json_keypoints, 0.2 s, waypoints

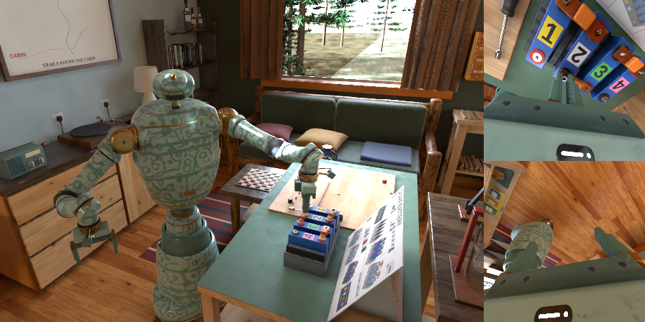R 373 -430 49, -9 0 -100, 0 -100 0, 110. L 634 271 150, 0 -2 -100, 83 -56 1, 9. Base. Camera 1403 -418 802, -80 44 -41, 49 87 -2
{"right": {"points": [383.9, -430.1, 168.1, 373.0, -365.5, 48.3, 373.1, -495.5, 48.8]}, "left": {"points": [634.2, 272.7, 269.5, 646.3, 262.7, 149.7, 622.1, 278.9, 149.4]}, "base": [0.0, 0.0, 0.000]}

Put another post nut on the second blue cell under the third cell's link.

{"right": {"points": [384.3, -429.4, 168.2, 373.4, -364.8, 48.4, 373.5, -494.8, 48.9]}, "left": {"points": [635.0, 273.9, 269.1, 640.2, 263.4, 149.2, 630.7, 281.4, 148.9]}, "base": [0.1, -0.1, 0.000]}
